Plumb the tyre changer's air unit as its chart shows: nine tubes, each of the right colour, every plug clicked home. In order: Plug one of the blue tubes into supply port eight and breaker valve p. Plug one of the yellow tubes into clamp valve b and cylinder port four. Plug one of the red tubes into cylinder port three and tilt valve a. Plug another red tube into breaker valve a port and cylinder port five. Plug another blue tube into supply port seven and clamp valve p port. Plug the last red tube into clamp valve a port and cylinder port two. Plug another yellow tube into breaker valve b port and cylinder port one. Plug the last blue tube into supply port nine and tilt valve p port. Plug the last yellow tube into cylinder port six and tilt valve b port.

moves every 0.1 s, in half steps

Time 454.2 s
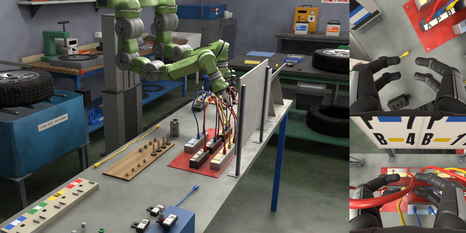C520 R566635661546586479458500409027t518479630i518521631m482521631r482478631e473602711 L567639726510598484415500447027t518522630i518478630m482478630r482522630e509594792

R495488503500498502500
R495488503
R495486503
R495486505m500501500
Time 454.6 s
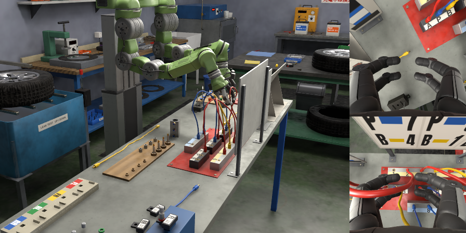C520 R566633661546586479459500409027t518479630i518521631m482521631r482478631e473602711 L567639726510598484415500447027t518522630i518478630m482478630r482522630e509594792

R495486505
R495488503502500502500
R495488503
hold
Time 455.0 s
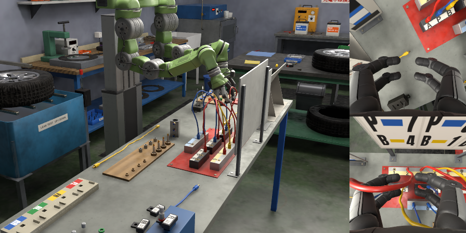C520 R565630662545587480459500409027t518479630i518521631m482522631r482478631e473600711 L567639726510598484415500447027t518522630i518478630m482478630r482522630e509594792

hold
hold
R495490503
R491482504502500502500
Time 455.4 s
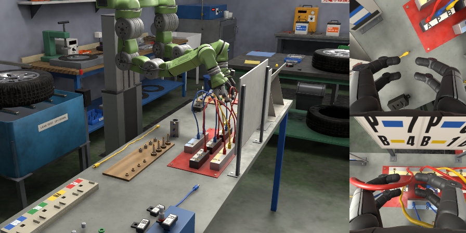C520 R565629662545587480459500409027t518479630i518521631m482522631r482478631e473600711 L567639726510598484415500447027t518522630i518478630m482478630r482522630e509594792

R487474505503502505500
R486468507503502507500
R486466507503500507500
R486464507502500509500
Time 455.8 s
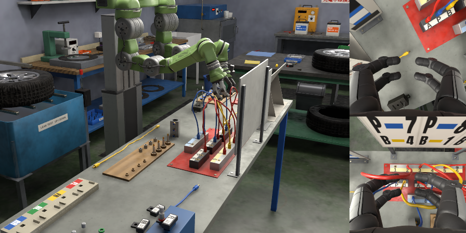C520 R562623663541589482459500409027t518479630i518521631m482522631r482478631e474596711 L567639726510598484415500447027t518522630i518478630m482478630r482522630e509594792

R484464507504502509500
R486464507504502509500
R488464506504502509500
R488464506504500509500
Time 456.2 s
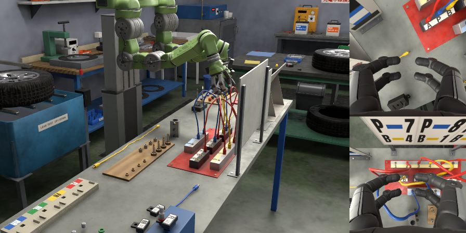C520 R559616664535592483457500409027t518479630i518521631m482522631r482478631e476590710 L567639726510598484415500447027t518522630i518478630m482478630r482522630e509594792

R488464506504502509500e517474489
R490462506504502509500e521478488
R492462506504502509500e523476489
R493464505504502509500e519470490
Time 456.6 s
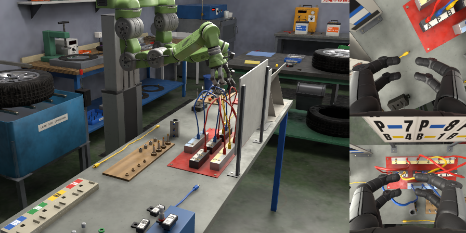C520 R557609665529595486456500410027t518479630i518521631m482522631r482478631e479585708 L567639726510598484415500447027t518522630i518478630m482478630r482522630e509594792

R493470505505502507500
R495478503503502505500
R495488503
hold
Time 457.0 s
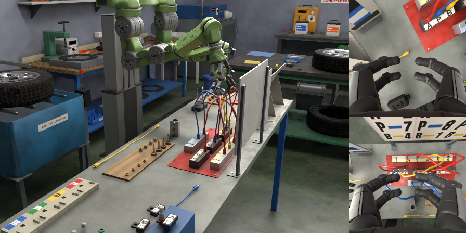C520 R556604665525596488455500411027t518479630i518521631m482522631r482478631e481580707 L567639726510598484415500447027t518522630i518478630m482478630r482522630e509593792

hold
hold
R487500483501492504500 L496502507498500500500
R476502460503484507500 L493506515e491516512
R463502434504476509500 L489510522497502497500
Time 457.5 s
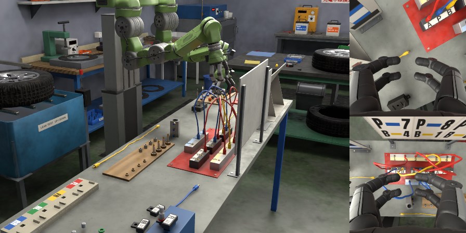C520 R554605661523597490460500408027t518479630i518521631m482522631r482478631e481579704 L567640727511598483415500447027t518522630i518478630m482478630r482522630e508594793

R453504416504468511500 L486514526495502497500
R447502406504466511500 L486514528495502497500
R447504406503466513500 L485516529495504497500
R448504411501464513500 L485516531495504497500
